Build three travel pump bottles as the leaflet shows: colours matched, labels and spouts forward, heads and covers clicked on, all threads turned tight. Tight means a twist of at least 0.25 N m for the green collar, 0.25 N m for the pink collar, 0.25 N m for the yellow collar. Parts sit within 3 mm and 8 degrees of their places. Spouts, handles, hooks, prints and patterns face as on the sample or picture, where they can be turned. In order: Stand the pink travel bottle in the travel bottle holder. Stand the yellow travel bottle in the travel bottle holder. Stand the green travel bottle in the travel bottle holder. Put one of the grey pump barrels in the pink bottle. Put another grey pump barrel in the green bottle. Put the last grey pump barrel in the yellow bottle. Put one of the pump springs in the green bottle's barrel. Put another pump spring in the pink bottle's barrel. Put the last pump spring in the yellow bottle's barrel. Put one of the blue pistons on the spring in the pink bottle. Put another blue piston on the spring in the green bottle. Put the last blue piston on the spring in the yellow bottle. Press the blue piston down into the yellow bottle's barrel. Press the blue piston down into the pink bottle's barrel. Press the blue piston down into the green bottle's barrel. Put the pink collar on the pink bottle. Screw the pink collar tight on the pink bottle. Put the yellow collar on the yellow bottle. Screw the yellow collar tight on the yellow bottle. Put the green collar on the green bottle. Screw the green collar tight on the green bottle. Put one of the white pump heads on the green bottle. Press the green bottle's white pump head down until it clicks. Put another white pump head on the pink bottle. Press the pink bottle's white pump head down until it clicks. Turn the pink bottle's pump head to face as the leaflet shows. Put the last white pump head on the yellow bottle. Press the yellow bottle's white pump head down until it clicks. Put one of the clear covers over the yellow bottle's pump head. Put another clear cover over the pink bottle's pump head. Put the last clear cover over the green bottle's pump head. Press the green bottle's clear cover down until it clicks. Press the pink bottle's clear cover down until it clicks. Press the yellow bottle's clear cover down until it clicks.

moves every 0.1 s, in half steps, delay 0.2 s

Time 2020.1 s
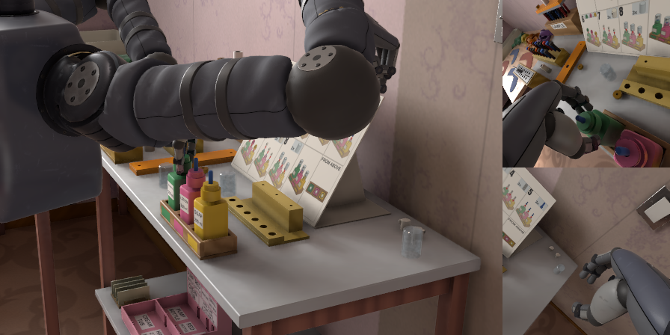C520 R540566523500600500578500562037t515521625i524573625m506573625r490540566l479539560e520543430 L467616584500600500488500401038t515480625i524427625m506427625r490460566l478461560e428538622

L500500500500500500500
hold
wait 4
L500500498502502500500
hold
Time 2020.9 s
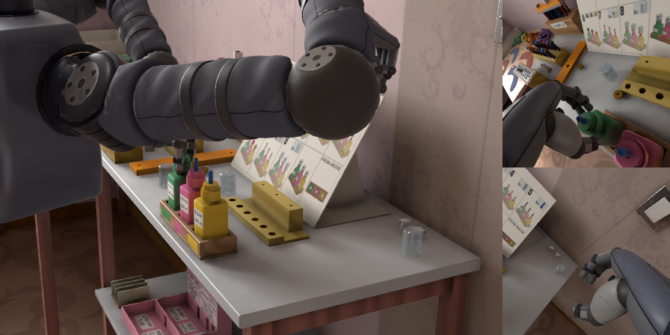C520 R540566523500600500578500562037t515521625i524573625m506573625r490540566l479539560e521543430 L467616584500600500489500401038t515480625i524427625m506427625r490460566l478461560e427538622

L500500500
hold
hold
L500500500
hold
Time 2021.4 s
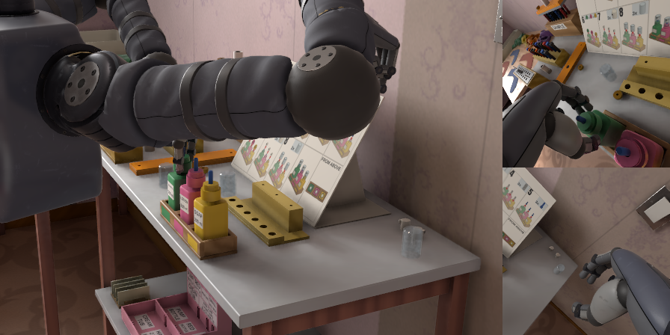C520 R540566523500600500578500562037t515521625i524573625m506573625r490540566l479539560e520543430 L467616584500600500488500401038t515480625i524427625m506427625r490460566l478461560e428538622

hold
L500500500498498500500
hold
hold
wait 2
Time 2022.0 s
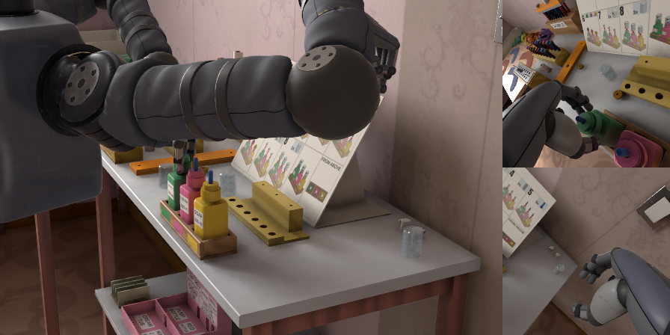C520 R540566523500600500578500562037t515521625i524573625m506573625r490540566l479539560e520543430 L467616584500600500489500401038t515480625i524427625m506427625r490460566l478461560e428538622

hold
hold
hold
hold
hold
L498500500502502500500
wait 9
L500500500499500502500
hold
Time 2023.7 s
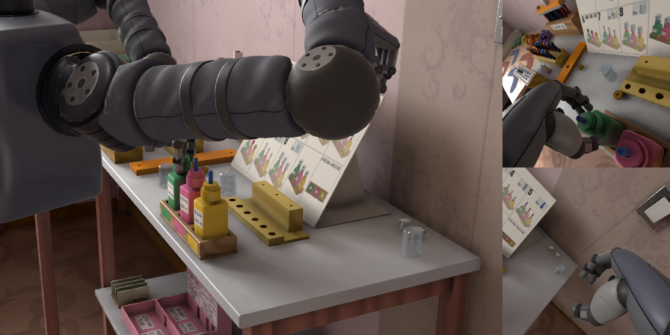C520 R540566523500600500578500562037t515521625i524573625m506573625r490540566l479539560e520543430 L467616584500600500488500401038t515480625i524427625m506427625r490460566l478461560e428538622

L502500500500498500500
hold
L500500500500500500500
hold
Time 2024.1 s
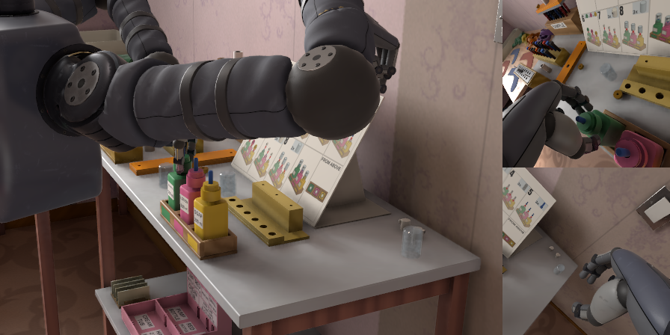C520 R540566523500600500578500562037t515521625i524573625m506573625r490540566l479539560e520543430 L467616584499600500489500401038t515480625i524427625m506427625r490460566l478461560e428538622

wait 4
L498498500
L498498500500500498500
hold
hold
